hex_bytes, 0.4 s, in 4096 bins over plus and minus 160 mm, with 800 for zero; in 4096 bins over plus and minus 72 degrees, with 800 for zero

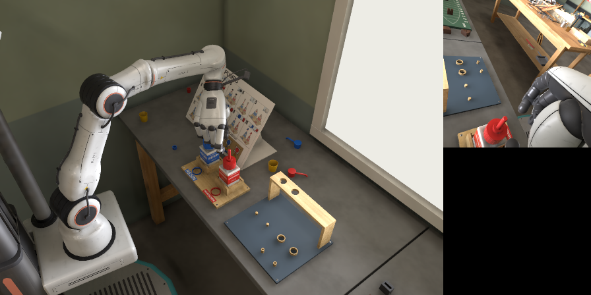R 1 916 999, 15 99 -8, -18 -5 -98, 30, tips 22 31 157, 23 102 158, 9 62 105, -14 57 94, -31 56 85. Base. Camera 1942, -1 68 73, 100 1 0

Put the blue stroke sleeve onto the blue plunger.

41543D6D083F8A873CC7D800800800800800800800800800800800800800800800800800800
